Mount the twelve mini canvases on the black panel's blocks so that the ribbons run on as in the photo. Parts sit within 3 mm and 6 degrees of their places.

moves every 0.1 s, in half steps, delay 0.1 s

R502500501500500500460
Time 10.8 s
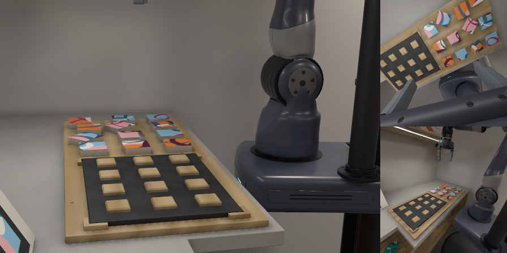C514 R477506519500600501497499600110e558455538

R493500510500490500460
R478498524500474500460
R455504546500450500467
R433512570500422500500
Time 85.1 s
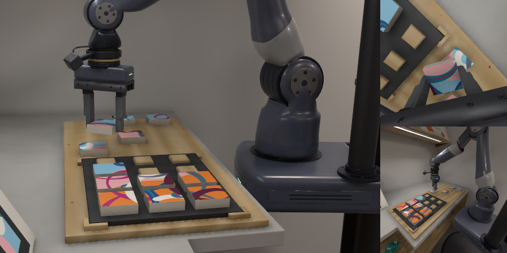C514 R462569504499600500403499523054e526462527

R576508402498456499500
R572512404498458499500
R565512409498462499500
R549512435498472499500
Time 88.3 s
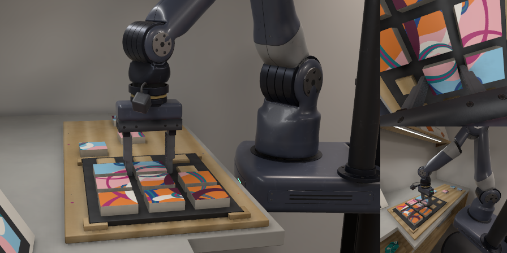C514 R485580471500600500403500476060e530464512

hold
R500492503
R500482503
R501470506
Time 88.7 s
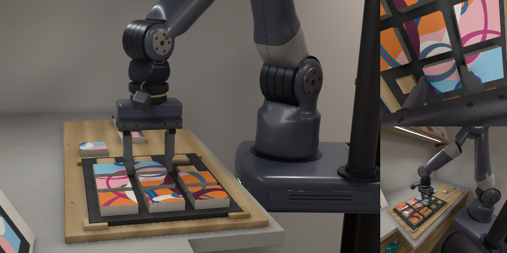C514 R485578472500600500403500476060e531463513

R499460512500498500507
R491460540
R480468576
R473482606500498500500
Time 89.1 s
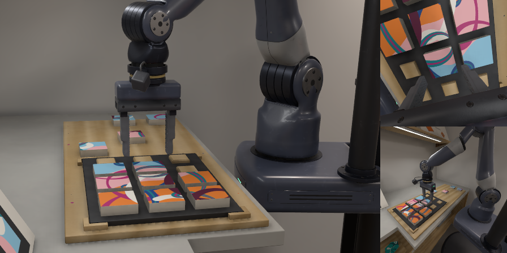C514 R483570480500600500403500475067e535460520

R469492628500496500500
R466502636
R466506640502496501500
R466510640502496501500
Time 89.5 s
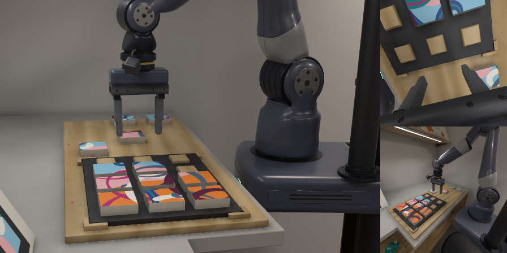C514 R476570505500600499404500473067e537458528

R468512634
R473512609502498501500
R481510575
R490508542502498501500
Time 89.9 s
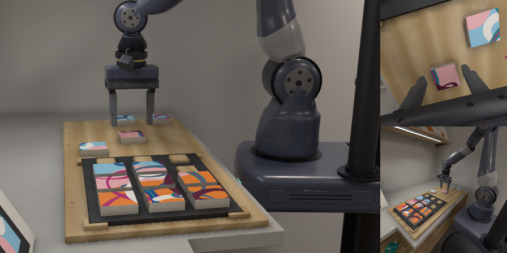C514 R470572531500600499404500471067e534459536

hold
hold
hold
hold
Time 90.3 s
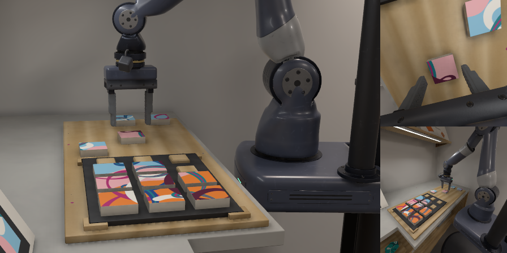C514 R469573534500600500404500470067e532459537

hold
R502506501
R502516501
R502524501
R500526500
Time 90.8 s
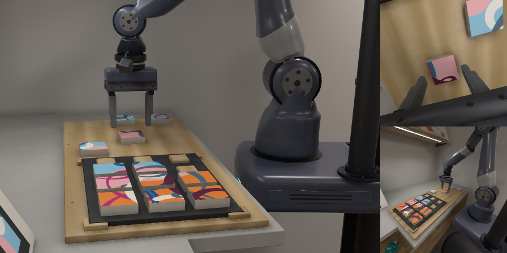C514 R469575534500600500404500470067e531459537

R500524500
R502522501
R502518501
R502512501
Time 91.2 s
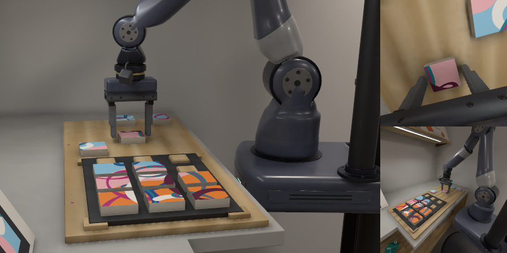C514 R469580534500600500404500470067e527461537

hold
hold
R500500500500500500478
hold
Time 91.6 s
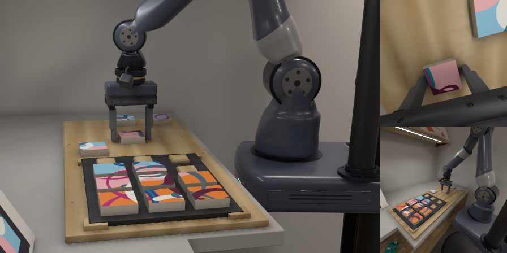C514 R469582534500600500404500470067e526461537

hold
hold
hold
hold
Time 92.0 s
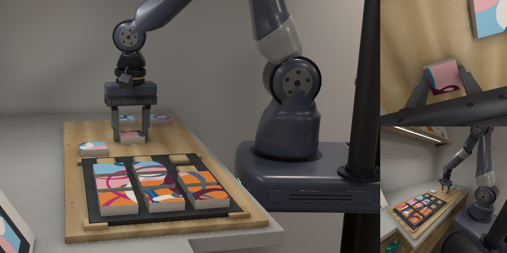C514 R469582534500600500404500470054e525461537

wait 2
R502486501
R502472501
R503458500500502500500
R502450497500508500500
R507454487500520500500
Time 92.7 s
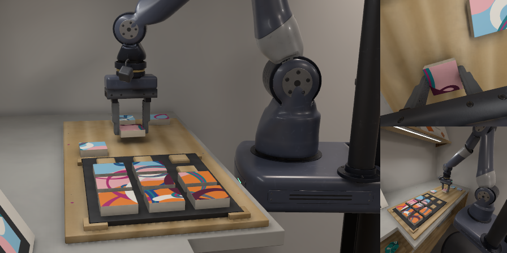C514 R470575534500600500404500472054e532459537

R514466478500536500500
R521480464500556500500
R527494453498574499500
R534500443498590499500
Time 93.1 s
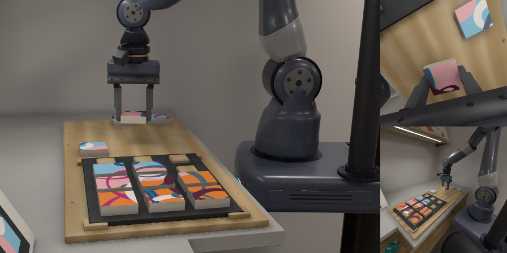C514 R473569528499600500400499505054e538457535

R538500436501602498500
R537498435500604500500
R538500434498608499500
R539500432498608499500
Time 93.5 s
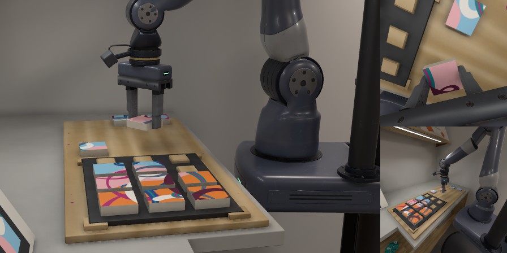C514 R480569515500600501424499565054e542457533

R539500432498610499500
R539500435498608499500
R538500434500608500500
R538498434500606500500
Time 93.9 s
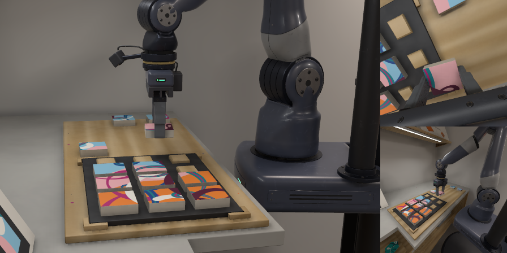C514 R489569499500600501507499600054e545456530

R538500434498606499500
R537504435498604499500
R534508438500598500500
R529510449499584502500
